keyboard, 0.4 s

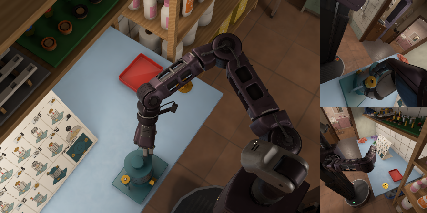R -27 1132 365, 1 100 1, -15 1 -99, 33, tips 12 16 105, 20 62 105, 5 61 105, -8 35 49, -19 35 45. Base. Camera 1305, 1 91 41, 100 -1 0

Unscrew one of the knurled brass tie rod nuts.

> e34 x1 thumb 0 2 0 index 0 -1 1 ring 0 -1 4 little 1 -2 3
